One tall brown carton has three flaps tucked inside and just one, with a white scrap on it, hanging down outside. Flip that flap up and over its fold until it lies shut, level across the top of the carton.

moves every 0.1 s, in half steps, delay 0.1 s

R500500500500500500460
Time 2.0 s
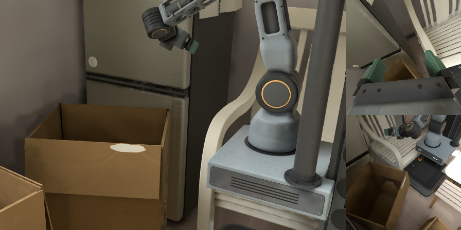C520 R512564602542542581579526445094e561503535

R503510497499502502460
R504524491498506506460
R508550484495514513500
R513576474491520518500
R516596469490520524500
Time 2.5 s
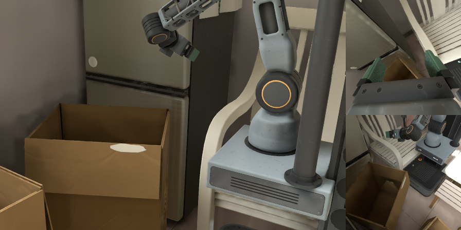C520 R514572599545547576573530439094e559504535

R515604465487520527500
R514606464484520529500
R511606466482518530460
R509602467480514530460
R506596469478512529462
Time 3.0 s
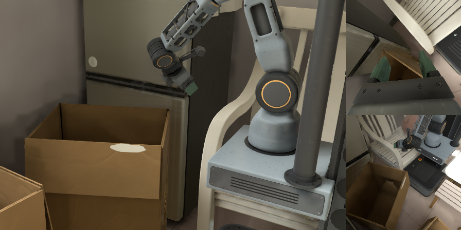C520 R517600590542567561552537423064e552506538

R503590472477512531500
R501584473477512531500
R501578473478510529500
R498574475478510529500
R498572477475510531500
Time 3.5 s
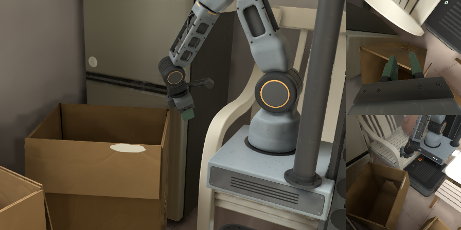C520 R518624583526587542534532412030e547509542

R495568478475510531500
R495564478478510529500
R495562478478510529500
R493560480478510529500
R492556481478510529500
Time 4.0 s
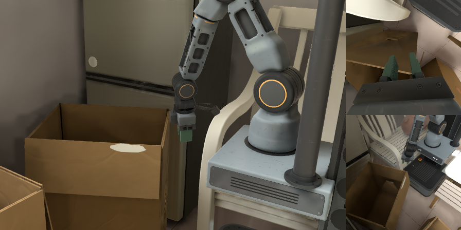C520 R517642577503598520518519403030e542513550

R492554481477510531500
R492552481479512532500
R490550483479512532500
R488550482479512532500
R488548484481512532500
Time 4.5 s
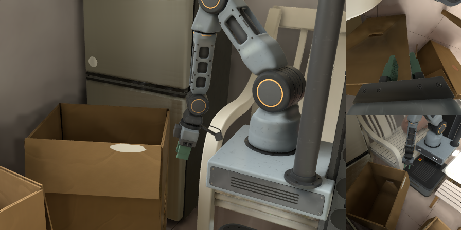C520 R514656572476597501504502400030e537523562

R488544484484512531500
R490542485486512531500
R487540486485512533500
R487540486487514534500
R487538486488514536500
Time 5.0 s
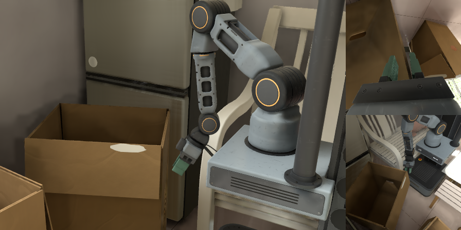C520 R511668568448585492494487401030e532539577

R487536488490512537500
R485534488493512535500
R485532486495512536500
R485532486497510536500
R485528488499508537500
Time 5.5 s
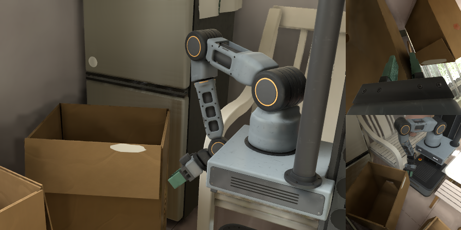C520 R507678564422563493489476403030e530563587

R483526487501508537500
R485522486504508538500
R486520484506504539500
R486514484505502535500
R486510484506502531500
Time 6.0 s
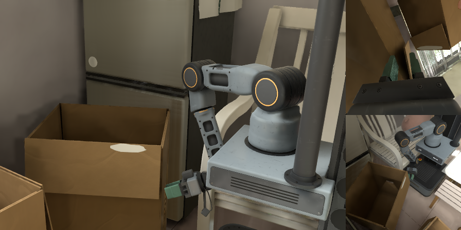C520 R503685560405532499493475403030e528589588

R490506489505500522500
R497502495
hold
hold
hold
R494502500
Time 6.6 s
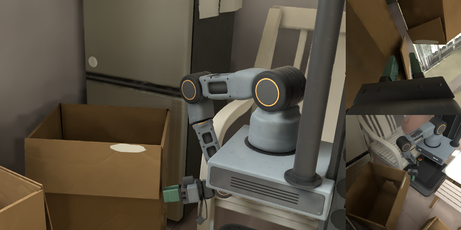C520 R501685558402520500495477403030e527598584

R485504500
R475506500
R467506500498500501500
R463504501
R463502501498500499500
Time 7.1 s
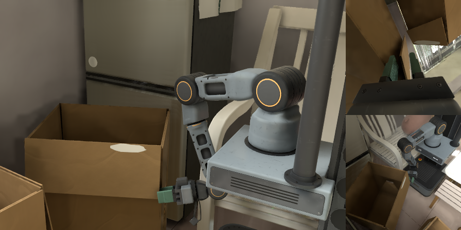C520 R495687558402520500496476403030e523598580

R467500502498500499500
R471500501496500499476
R479498494
R483496487496500501500
R491490473485500500500
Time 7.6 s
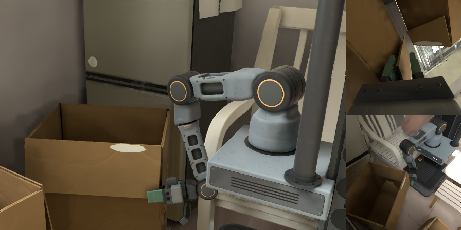C520 R487687558402520499496473404030e517596574

R496484460473500501500
R498478452467500502500
R499474450462500502500
R497470450462500502500
R498466452462500502500
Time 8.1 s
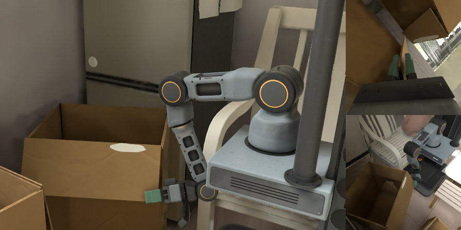C520 R486681546402518494496448415008e510593564

R498462454460500502500
R499460458460500502500
R498458462462500502500
R499454465462500502517
R497456470465502501500
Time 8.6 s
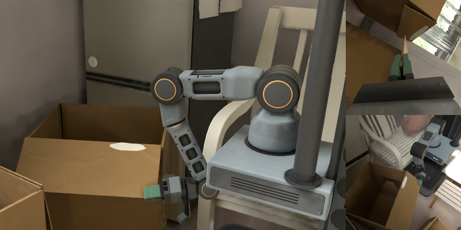C520 R486671535401513489497421439005e503587551

R496460476469506500500
R492478492484520500500
R491496504496532499500
R492504508501538502500
R494502509502540507500
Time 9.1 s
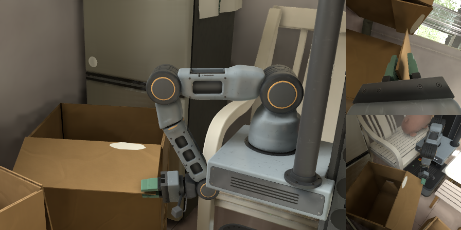C520 R484664531401511503489411455022e500581535

R498500508501538511500
R502498507502536515500
R502498507503534519500
R502498507504532524500
R504498507504532524500
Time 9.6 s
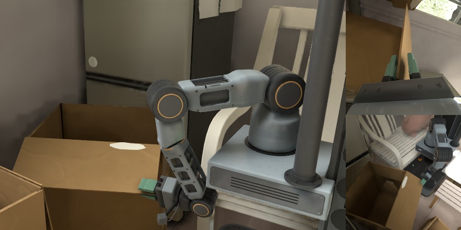C520 R484664533406497535487410458022e502585511

R505496505504532524500
R505496503507532522500
R503496503507532522500
R505498505505532522500
R505498503505532522500
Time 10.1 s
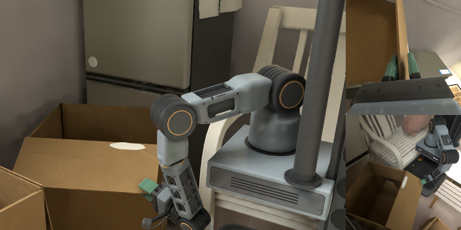C520 R485663534423476559495410457022e506592499

R507498504505532520500
R507496504504532518500
R505498503503526513500
R504498501501516511500
R502500501500508506500
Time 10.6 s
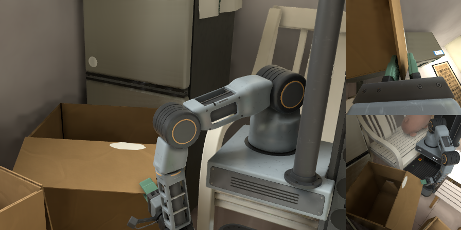C520 R486662535447463576497411455022e508596496

R500500500
hold
hold
R499494498496500499484
R500488494492500500500
R501478490485500500500
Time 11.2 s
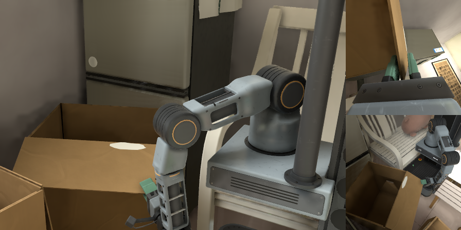C520 R486662535449463578498410456022e508596495

R501468488479500501500
R499458487470500503500
R499452487464500503500
R498448491464500503500
R500448494464500503500
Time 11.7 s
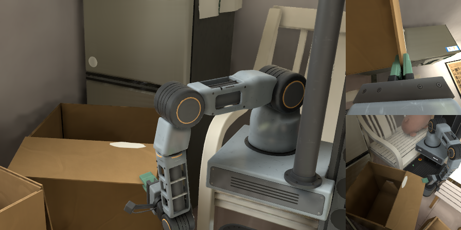C520 R486653532449482584499402478005e510577489

R501448498464500503500
R500448500464500503500
R499448504465500501500
R500448508467500502500
R501450513467500502500
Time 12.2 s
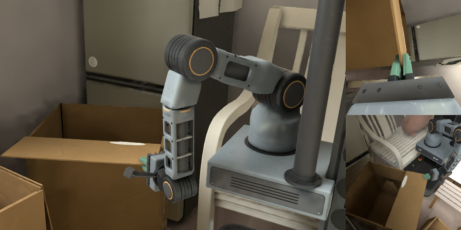C520 R486639531449512585501401514005e516549492

R500450515465500501500
R501450519465502501500
R500452523465502501500
R502454525465500501500
R503456528467500502500
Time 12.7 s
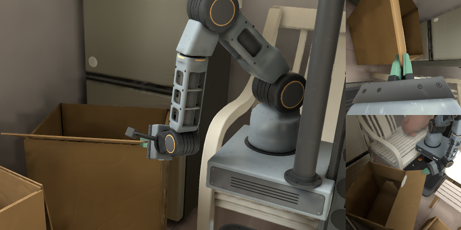C520 R486626536448540576502412548005e528523506

R502458532467502502500
R503460534465502501500
R504464538465500501500
R502466540465500501500
R501470542465502501500
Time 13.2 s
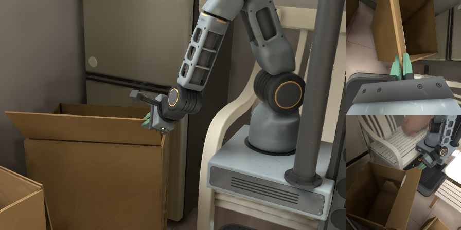C520 R487615544447563557503435576005e549507523

R503472542465502501500
R505476545465502501500
R502480546465500501500
R502484548465500501500
R501488550465502501500
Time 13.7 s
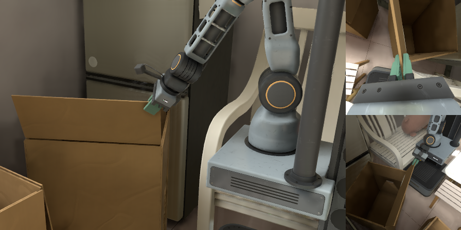C520 R488608556447579531504465594005e566502530

R501492550464502503500
R501494550464502503500
R501496552465500501500
R501500552465500501500
R501506550462502502500
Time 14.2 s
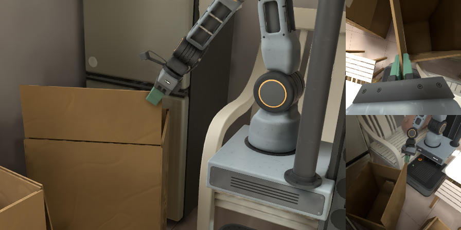C520 R488606570445584502504500600005e565503537

R501508550464502503500
R501512550465502501500
R500518548465502501540
R500522546462502502540
R500524546464502503540
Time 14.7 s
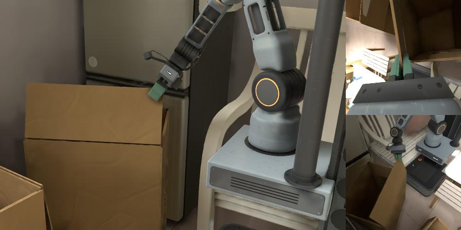C520 R489609583444578472504536593005e556509553

R501526544465500501540
R501530542465500501540
R501532542469500500539
R501534542475500500500
R499534543493496496500
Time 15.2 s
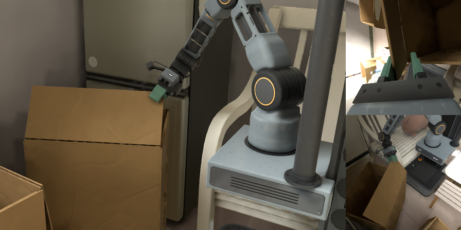C520 R489616595443564448503564576040e549522573

R498536545513494491500
R498532539528494489500
R500528533534492488500
R499524529536494489500
R498524524536496489500
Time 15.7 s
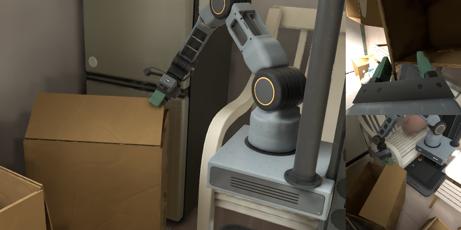C520 R489625606451574454504555583061e546529578

R499526518538496489500
R500526516538496489500
R498530516537498487500
R498534516534498488500
R499540510527498493500
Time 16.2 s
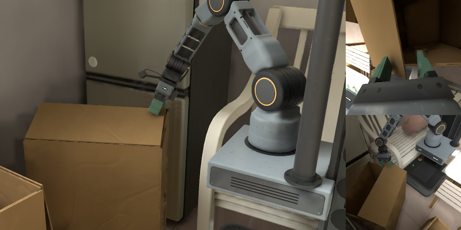C520 R489632612461590480505523597061e544527574

R500540508518500494500
R501536504509500496500
R501530502
R500524500
R500520500
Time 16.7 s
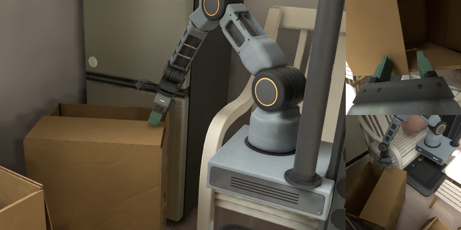C520 R489642613466594494504508600061e540530575

R500512500
hold
hold
R500494500
R502476501502500501533
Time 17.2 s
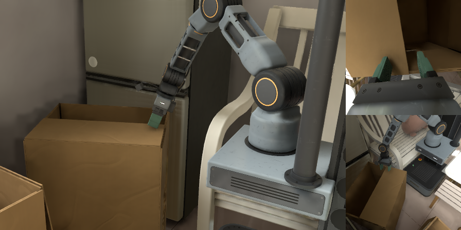C520 R488644614465594493505509599061e540531576

R504444501
R506420502
R510410503
R514414504
R512434503
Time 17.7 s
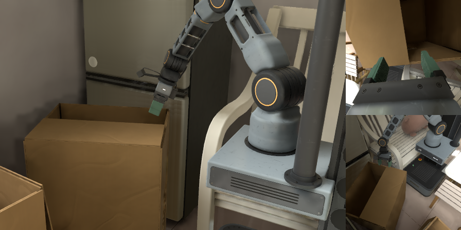C520 R490628614465593494504508600082e545522570

R508458500
R504480501
hold
hold
R500500500
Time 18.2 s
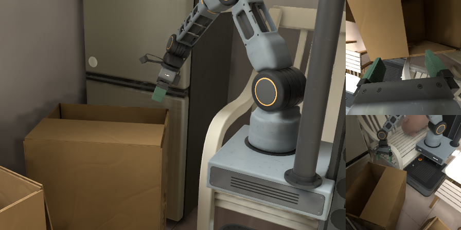C520 R492618614465594494505508600094e549517566

hold
hold
hold
hold
hold
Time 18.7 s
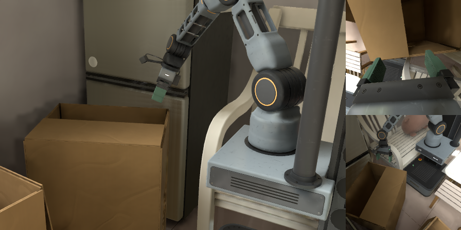C520 R492618614465594494505508600094e549517566

hold
hold
hold
hold
hold
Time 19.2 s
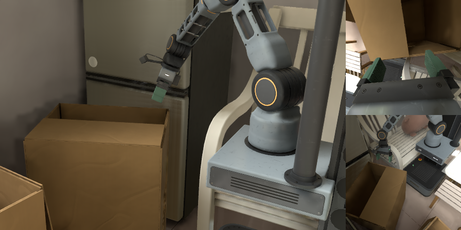C520 R492618614465594494505508600094e549517566

done
